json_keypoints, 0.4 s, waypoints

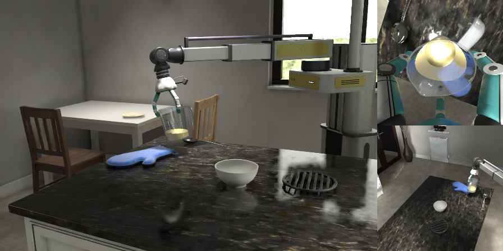R 859 112 190, -14 17 -98, 69 72 2, 109, tips 0 -63 147, 56 34 147, -51 30 147. Camera 1269 1739 509, -28 -93 -23, -96 29 -3
{"arm": {"points": [876.4, 92.7, 306.9, 814.7, 66.0, 188.5, 904.2, 158.9, 191.2], "thumb": [0.0, -62.8, 147.1], "index": [56.4, 34.0, 147.0], "middle": [-50.5, 30.3, 146.9]}}

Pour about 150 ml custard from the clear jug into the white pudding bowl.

{"arm": {"points": [857.1, 167.4, 311.8, 791.2, 155.9, 197.0, 869.2, 239.2, 200.7], "thumb": [0.0, -37.5, 146.3], "index": [17.4, 12.0, 143.0], "middle": [-13.1, 11.6, 139.9]}}
